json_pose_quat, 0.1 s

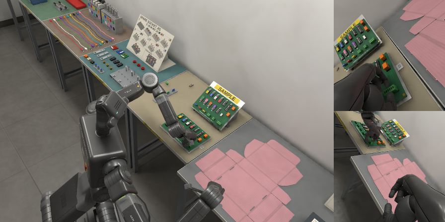R 412 -401 152, 0 0 -100, 71 71 0, 5, tips 18 32 107, 18 61 108, 7 44 75, -10 40 66, -21 39 59. L 507 -6 27, 0 0 -100, -95 -32 0, 4, tips 18 -33 106, 18 -58 108, 7 -45 62, -10 -43 56, -22 -42 51. Base. Camera -55 -916 1346, 29 65 -70, 93 -36 5
{"right": {"position": [0.412, -0.401, 0.152], "rotation": [0.000, 0.383, 0.924, 0.001], "gripper": 0.005, "thumb": [0.018, 0.032, 0.107], "index": [0.018, 0.061, 0.108], "middle": [0.007, 0.044, 0.075], "ring": [-0.010, 0.040, 0.066], "little": [-0.021, 0.039, 0.059]}, "left": {"position": [0.507, -0.006, 0.027], "rotation": [0.000, -0.814, 0.581, 0.000], "gripper": 0.004, "thumb": [0.018, -0.033, 0.106], "index": [0.018, -0.058, 0.108], "middle": [0.007, -0.045, 0.062], "ring": [-0.010, -0.043, 0.056], "little": [-0.022, -0.042, 0.051]}, "base": [0.000, 0.000, 0.000]}

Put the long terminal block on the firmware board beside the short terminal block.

{"right": {"gripper": 0.006, "thumb": [0.018, 0.032, 0.106], "middle": [0.006, 0.043, 0.075], "ring": [-0.010, 0.040, 0.067]}, "left": {"gripper": 0.007, "thumb": [0.018, -0.031, 0.106], "index": [0.018, -0.060, 0.108], "ring": [-0.010, -0.042, 0.056]}}
